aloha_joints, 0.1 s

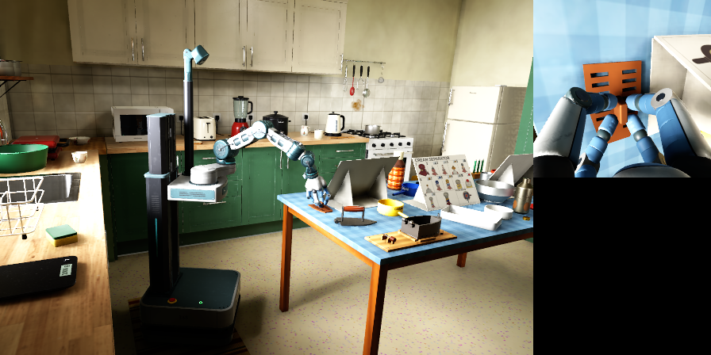R joints -53 80 54 71 -24 39 9, 699 -1 33, 33 18 -93, 91 -33 26, 24, tips 0 -22 157, 21 0 158, 0 21 158, -21 0 158. Torso joints 528. Base. Camera 482 -1896 633, -4 97 -24, 100 5 3
[-0.928, 1.396, 0.935, 1.241, -0.423, 0.687, 0.164, 0.15, 0.000, -0.022, 0.157, 0.021, 0.000, 0.158, 0.000, 0.021, 0.158, -0.021, 0.000, 0.158, 0.528, 0.000, 0.000, 0.000]

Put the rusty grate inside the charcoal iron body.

[-0.928, 1.392, 0.937, 1.239, -0.418, 0.691, 0.163, 0.03, 0.000, -0.010, 0.151, 0.004, 0.000, 0.148, 0.000, 0.004, 0.148, -0.004, 0.000, 0.148, 0.528, 0.000, 0.000, 0.000]
